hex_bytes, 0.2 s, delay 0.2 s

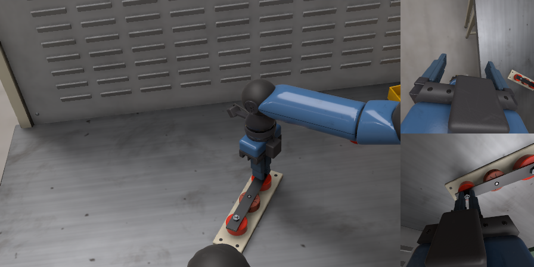R 60 939 858, 0 100 0, -65 0 -76, 12. L -135 718 352, -49 86 13, 20 -4 98, 94. Base. Camera 1002, -6 68 73, 100 9 0

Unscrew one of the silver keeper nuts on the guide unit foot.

800800800800800800B5E800800800800800800000800800800
